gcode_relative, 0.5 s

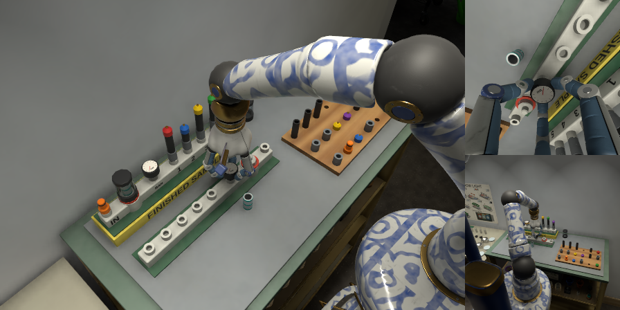R 522 182 82, 1 1 -100, 99 13 1, 30, tips 0 -23 146, 21 10 146, -20 12 146. Base. Camera 123 523 770, 48 -42 -77, -66 -75 -1

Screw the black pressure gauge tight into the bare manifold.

G91 G1 X-1.0 Y-0.2 Z-0.2 A0.2 B0.7 C-58.6 S15.6
M100 (index) 0.5 0.9 0.9
M100 (middle) -2.0 -0.7 0.3
